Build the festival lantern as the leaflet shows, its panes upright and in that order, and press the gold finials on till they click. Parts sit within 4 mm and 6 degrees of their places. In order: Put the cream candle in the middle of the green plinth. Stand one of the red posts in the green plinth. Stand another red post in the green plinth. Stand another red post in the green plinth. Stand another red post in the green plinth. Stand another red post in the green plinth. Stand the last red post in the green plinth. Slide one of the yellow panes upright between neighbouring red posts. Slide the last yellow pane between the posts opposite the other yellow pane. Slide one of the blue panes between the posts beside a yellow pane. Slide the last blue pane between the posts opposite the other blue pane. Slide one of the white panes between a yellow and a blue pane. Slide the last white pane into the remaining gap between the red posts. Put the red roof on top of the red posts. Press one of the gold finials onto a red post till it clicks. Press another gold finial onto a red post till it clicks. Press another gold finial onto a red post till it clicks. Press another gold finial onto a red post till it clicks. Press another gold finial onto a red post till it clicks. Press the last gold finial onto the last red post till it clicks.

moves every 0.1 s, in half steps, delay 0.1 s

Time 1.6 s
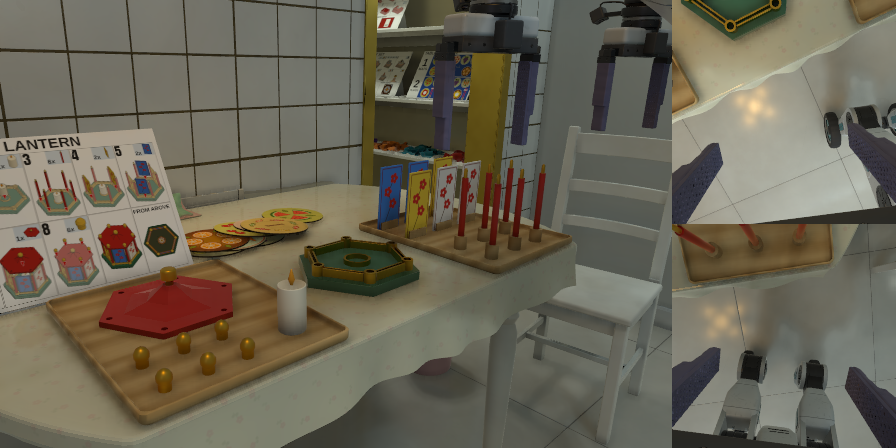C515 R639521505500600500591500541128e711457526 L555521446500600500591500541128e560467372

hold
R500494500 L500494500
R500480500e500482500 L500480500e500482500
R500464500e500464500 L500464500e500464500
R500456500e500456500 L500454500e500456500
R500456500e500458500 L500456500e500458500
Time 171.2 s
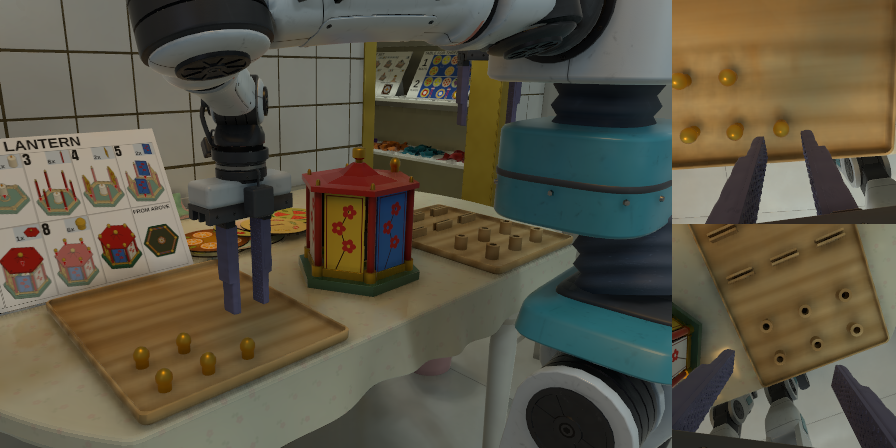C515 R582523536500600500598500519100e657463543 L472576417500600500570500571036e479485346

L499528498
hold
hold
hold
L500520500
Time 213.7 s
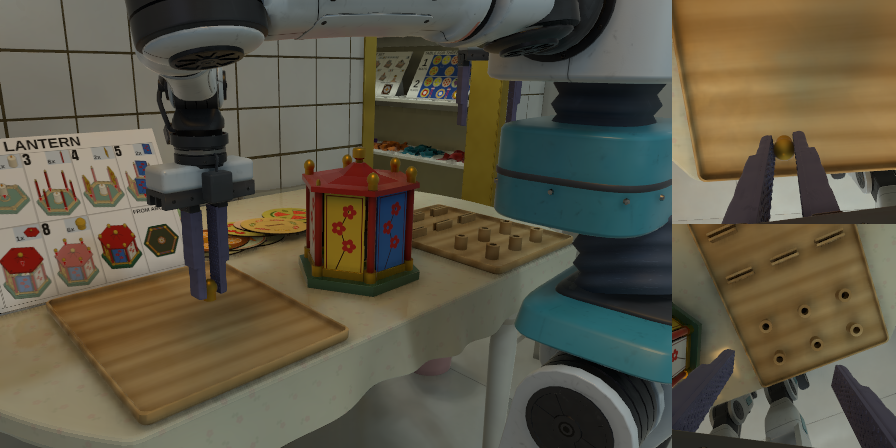C515 R582523536500600500598500519100e657462543 L463565422500600500570500571020e477483349

L543456580
L543456580
L543456580
L541458581e478492576
L541458581e482486581
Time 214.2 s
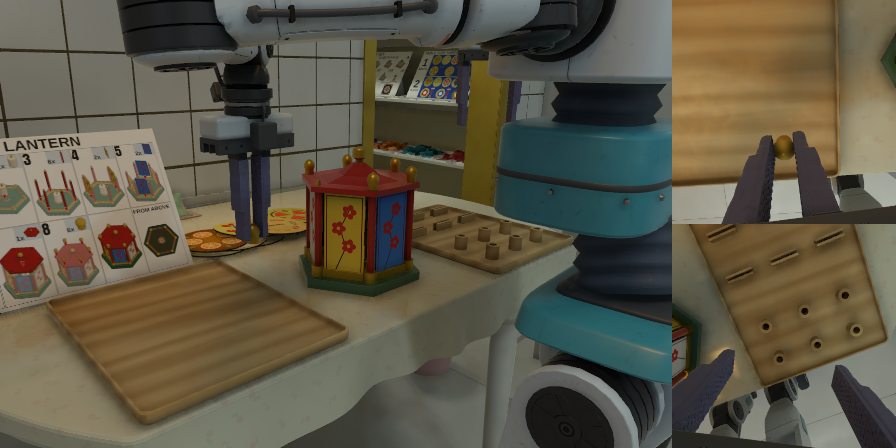C515 R582523536500600500598500519100e657462543 L473553442500600500570500571020e471484365

L542456578
L543456580
L543458580
L543458580
L541456581
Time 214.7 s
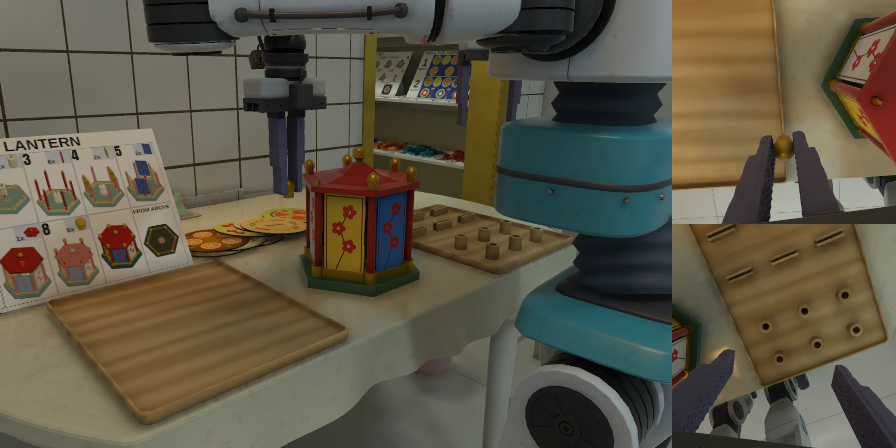C515 R582523536500600500598500519100e657462543 L485542464500600499570500571020e467481389

L540458577
L537462570
L530470555e517476555
L522480539e514482540
L511490519
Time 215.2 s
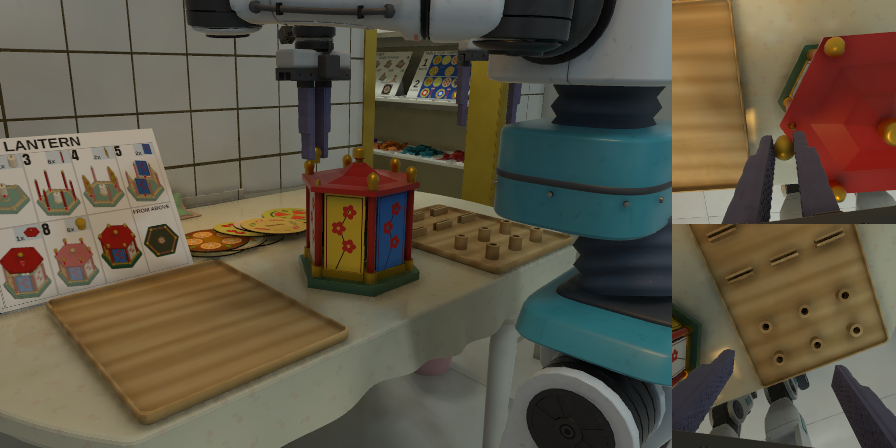C515 R582523536500600500598500519100e657463543 L494532482500600499571500571020e471475411

L502496506
hold
hold
L500520500
L499538503
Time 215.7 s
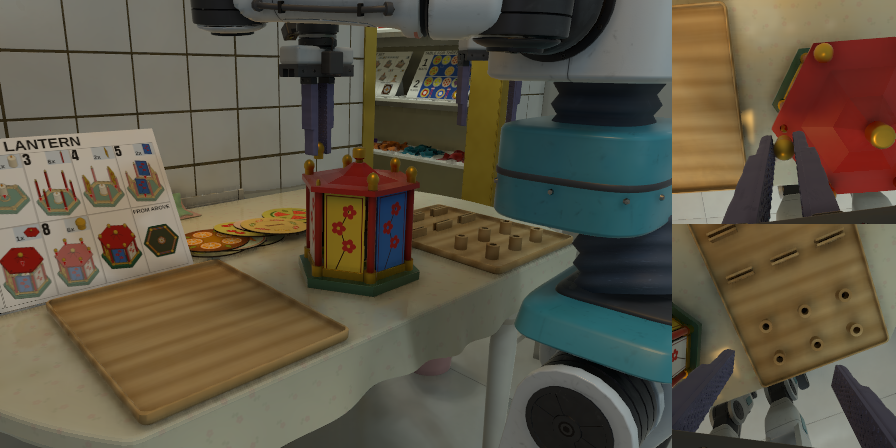C515 R582523536500600500598500519100e657462543 L495531484500600500571500571020e472474413

L498542501
L500534500
L500526500
L500522500
L500520500
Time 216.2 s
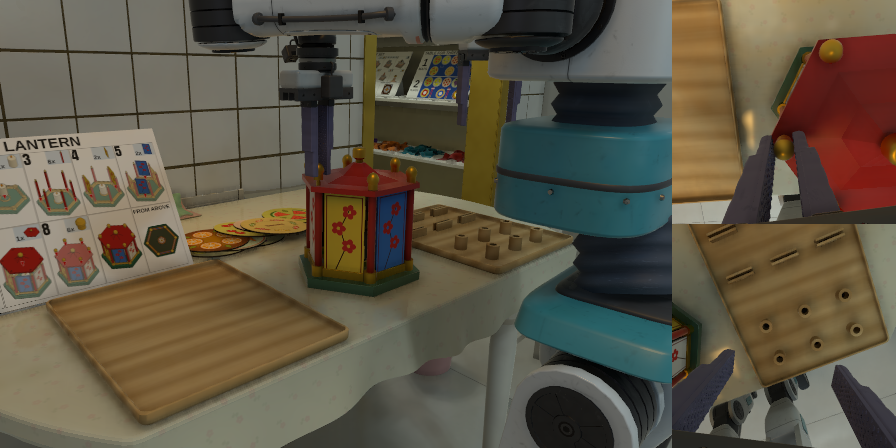C515 R582523536500600500598500519100e657462543 L495541484500600500571500571020e472479413

L500518500
L500516500
L499522498
L499522498
hold
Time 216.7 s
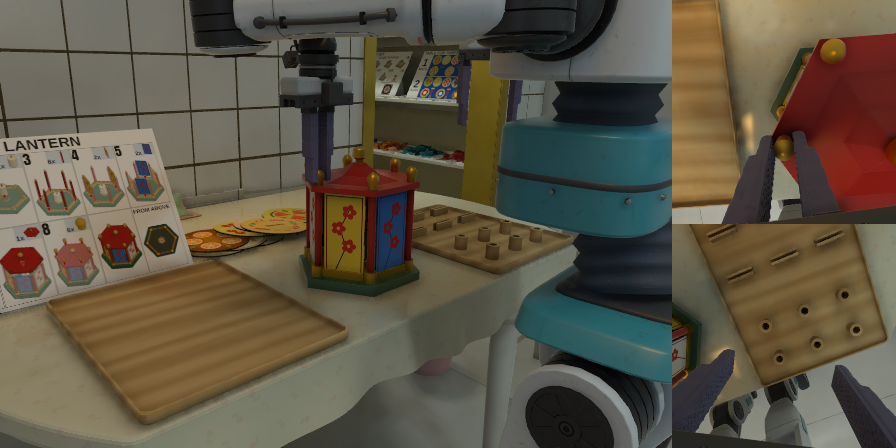C515 R583523536500600500598500519100e657462543 L495543484500600500571500571020e472481413

hold
hold
L499510498
L499502498500500500516
L499500498
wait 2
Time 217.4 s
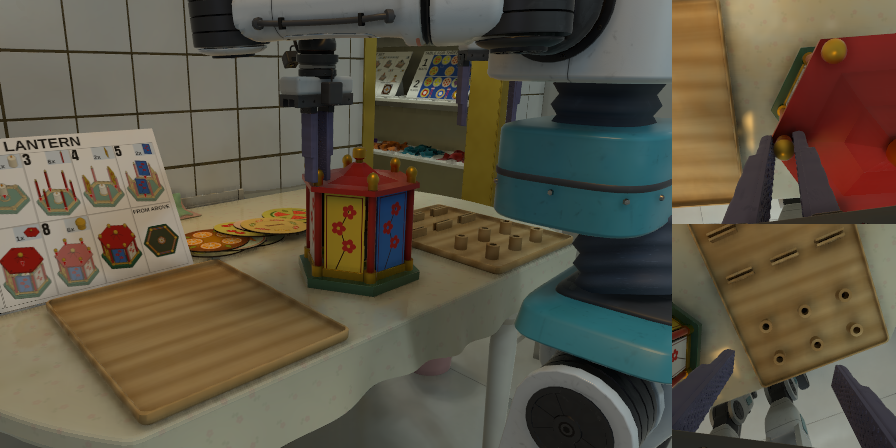C515 R582523536500600500598500519100e657462543 L495542484500600500571500571020e472481413

hold
hold
L500496500
L500482500
L500466500
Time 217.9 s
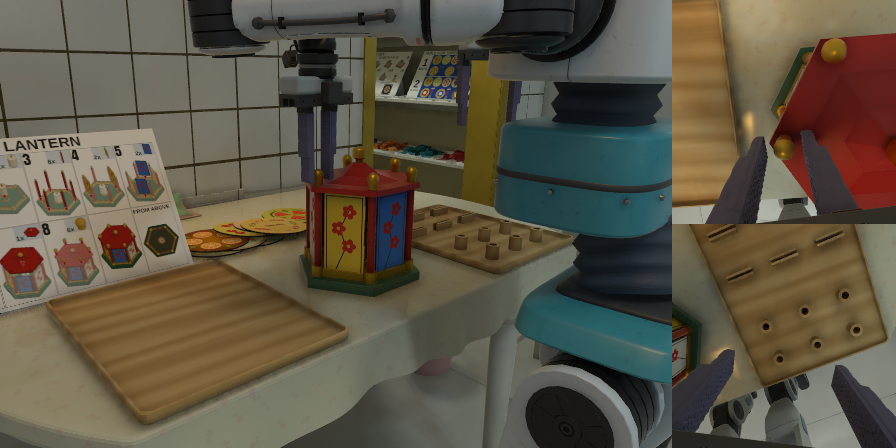C515 R582523536500600500598500519100e657462543 L495542484500600500571500571036e472481413

L500456500
Re500500500 L499456498500500500540e501472502
L492466484498500501540
L480474467500500500540
L467478444499502498540
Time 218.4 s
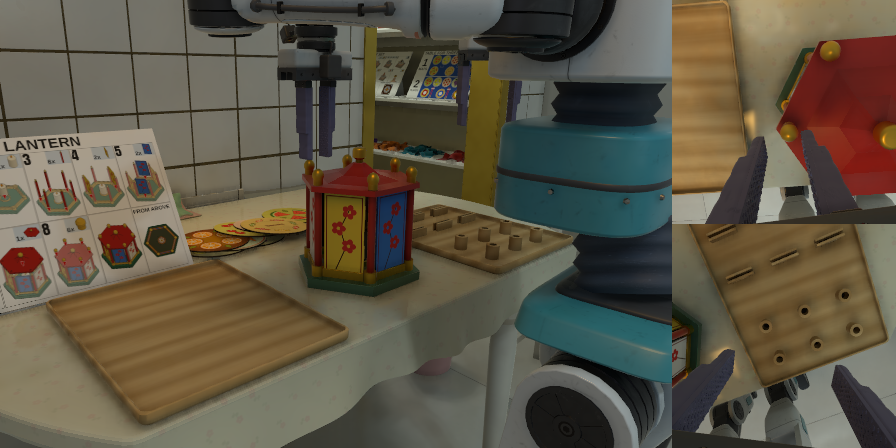C515 R582523536500600500598500519100e657462543 L494531482500600500571500571036e472475412

L459480425499500498540
L454482418500500500540
L453484415498500501526
L453484415
L454486417e500492411
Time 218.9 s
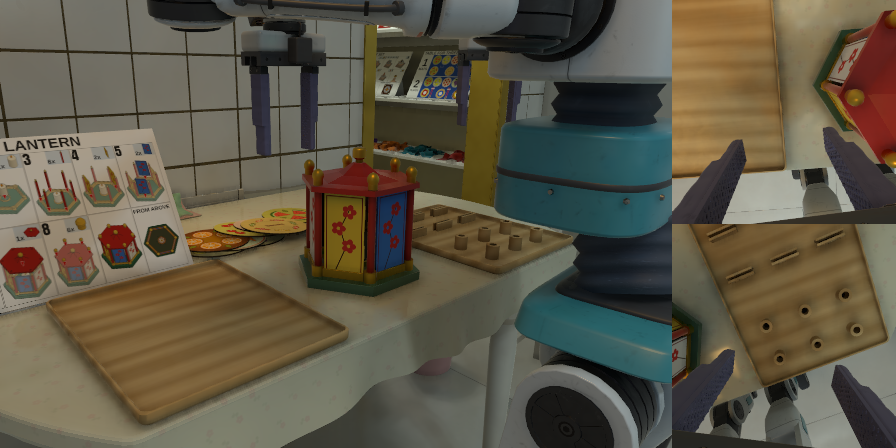C515 R582523536500600500598500519100e657462543 L482526461500600500571500571090e468474391

L454488418
L459488425
L469492441
L478496461
L489498481
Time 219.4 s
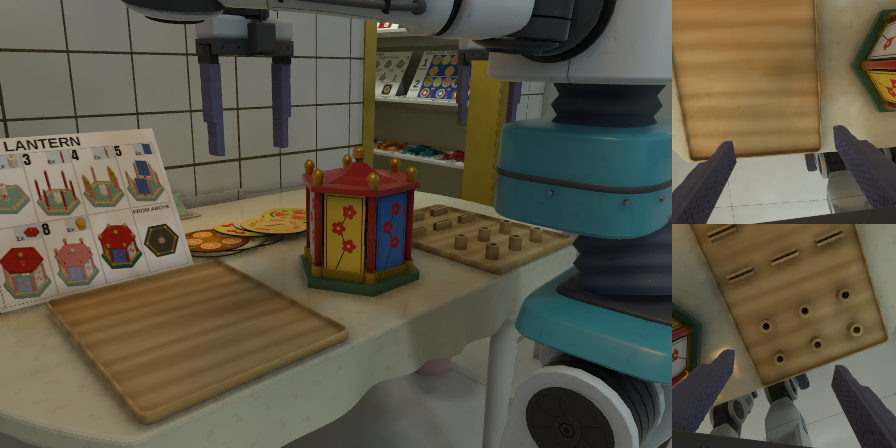C515 R582523536500600500598500519100e657463543 L471523440500600500571500570100e470474368

hold
L499500498
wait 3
L501500502
hold
hold
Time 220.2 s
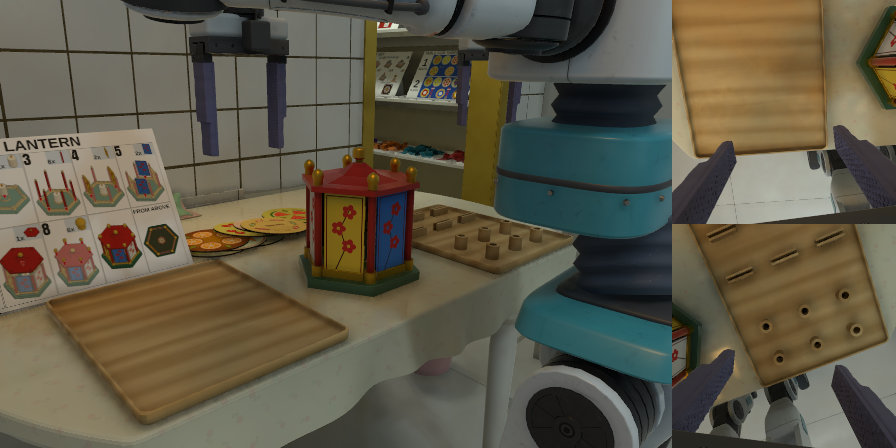C515 R582523536500600500598500519100e657463543 L471523440500600500571500571100e470474367

hold
hold
hold
hold
hold
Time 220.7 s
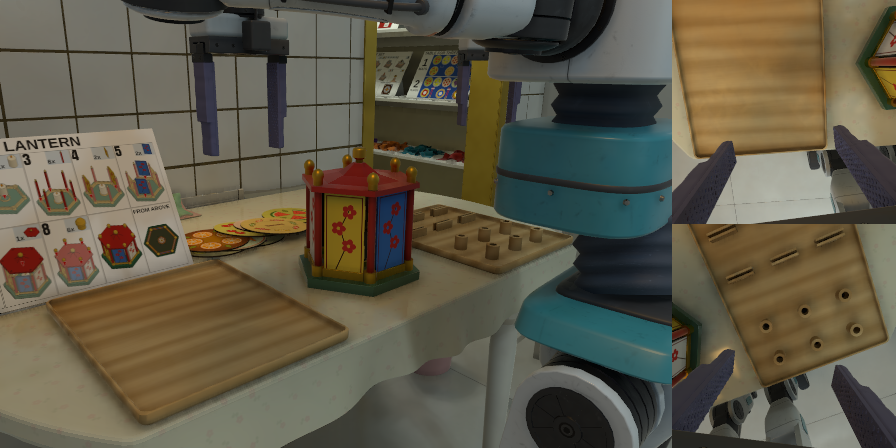C515 R582523536500600500598500519100e657463543 L471523440500600500571500571100e470474367

hold
hold
hold
hold
hold
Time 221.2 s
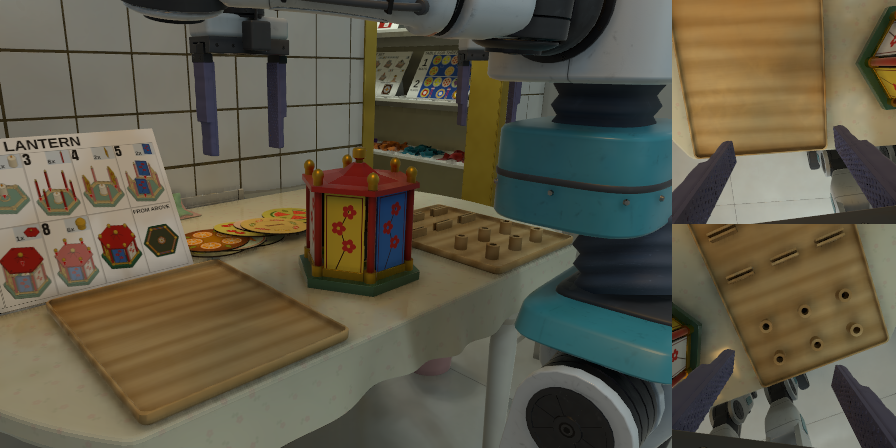C515 R582523536500600500598500519100e657463543 L471523440500600500571500571100e470474367

done
